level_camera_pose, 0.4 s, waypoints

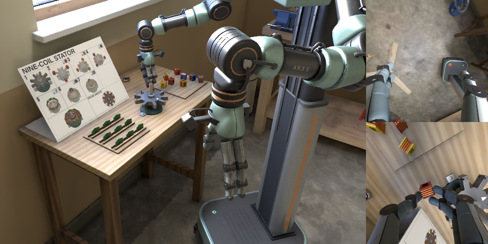R -131 752 1488, 3 100 -1, 52 -2 -86, 15, tips 0 -17 145, 12 19 147, -12 11 144. L 90 460 556, 0 100 0, -29 0 96, 126, tips 0 75 145, 12 -74 147, -12 -74 147. Base. Camera 835, 2 54 84, 100 -4 0
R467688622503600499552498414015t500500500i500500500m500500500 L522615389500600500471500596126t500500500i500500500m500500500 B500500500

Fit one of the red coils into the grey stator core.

R447688604504600498529497404000t500506498i500489497 L523615389500600500471500596126
